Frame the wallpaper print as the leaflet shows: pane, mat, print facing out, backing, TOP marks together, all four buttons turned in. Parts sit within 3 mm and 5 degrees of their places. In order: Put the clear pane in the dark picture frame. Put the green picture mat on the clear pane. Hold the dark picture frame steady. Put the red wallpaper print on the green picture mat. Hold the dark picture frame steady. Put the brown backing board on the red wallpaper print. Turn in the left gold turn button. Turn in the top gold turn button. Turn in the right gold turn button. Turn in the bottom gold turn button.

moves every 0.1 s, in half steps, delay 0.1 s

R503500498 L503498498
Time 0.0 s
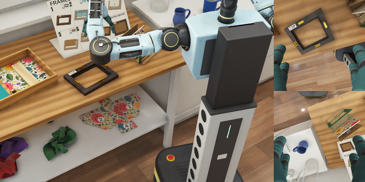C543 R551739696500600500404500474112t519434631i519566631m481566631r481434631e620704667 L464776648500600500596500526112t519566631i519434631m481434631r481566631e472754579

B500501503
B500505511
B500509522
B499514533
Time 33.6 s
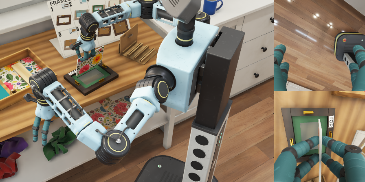C543 R446806634484597518433476570000t519495631i519509631m481508631r481494631e520755666 L432776496500600500544500590112t519566631i519434631m481434631r481566631e489754457

hold
R501500502
hold
R497502507503498501500
R486508516509496499500
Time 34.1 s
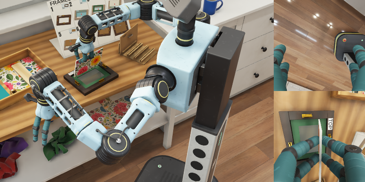C543 R445807634483597519434474571000t519495631i519509631m481508631r481494631e519755665 L432776496500600500544500590112t519566631i519434631m481434631r481566631e489754457

R479514520512496500500
R478520518511498498500
R484518512506500499500
R489514509
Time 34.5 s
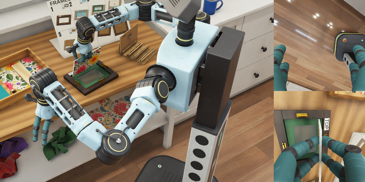C543 R442809636483596523433472568000t519495631i519509631m481508631r481494631e518756663 L432776496500600500544500590112t519566631i519434631m481434631r481566631e489754457

R494508506
R495506503
R499506506499500503500
R504508510496498505500e507498512
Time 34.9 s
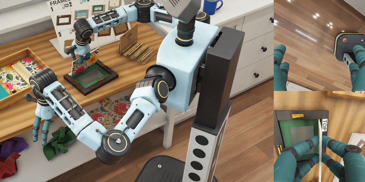C543 R440811638484596525433471568000t519495631i519509631m481508631r481494631e517756661 L432776496500600500544500590112t519566631i519434631m481434631r481566631e489754457

R505508511494498506500
hold
hold
hold
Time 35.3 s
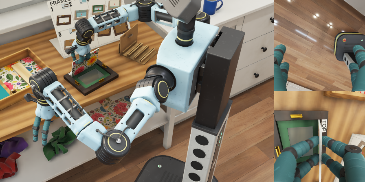C543 R440812639481596522433471568000t519495631i519509631m481508631r481494631e518756663 L432776496500600500544500590112t519566631i519434631m481434631r481566631e489754457

R503500501
hold
Rt500515492i500475485m500473484r500523486
R504500500501500502500t500512494i500481490m500479489r500518490
R512506493504500507500t500504498i500493497m500493497r500506497
R518512484508502514500t500499500i500501500m500501500r500499500
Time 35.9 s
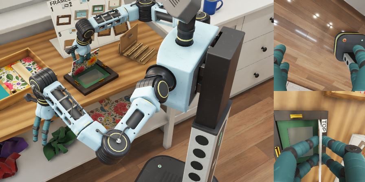C543 R441813639480595523433470568000t519494631i519509631m481508631r481494631e519756664 L432776496500600500544500590112t519566631i519434631m481434631r481566631e489754457

R526518477513502518500t500497500i500503500m500503500r500497500
R528526473513502518500t500495500i500505500m500505500r500495500
R530536472510502512500t500482499i500517499m500517499r500483499
R530544469t500483500i500515500m500515500r500483500
